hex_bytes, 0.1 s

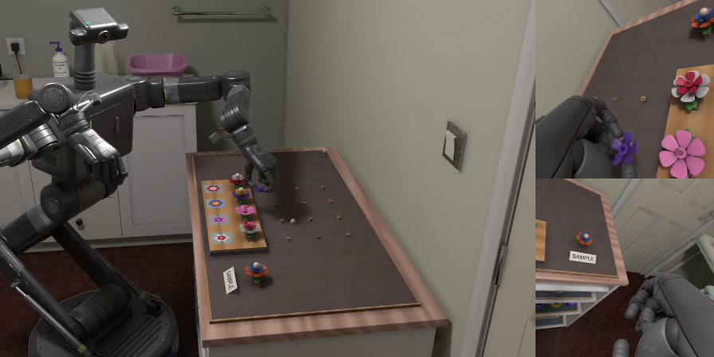R -361 633 1269, 0 100 0, 89 0 -45, 14, tips 17 27 106, 18 67 108, 6 43 74, -10 40 66, -21 39 60. L -7 789 1560, 4 100 -3, -76 4 64, 19, tips 17 -24 106, 17 -71 107, 6 -43 69, -10 -41 61, -22 -40 56. Base. Camera 893, 1 43 90, 100 -2 0

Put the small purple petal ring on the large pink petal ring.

800800800800800800DB980080080080080080080080080080080080080080080089482B8357F980B82BD45800800800800800800800800800800800800800800800800800800
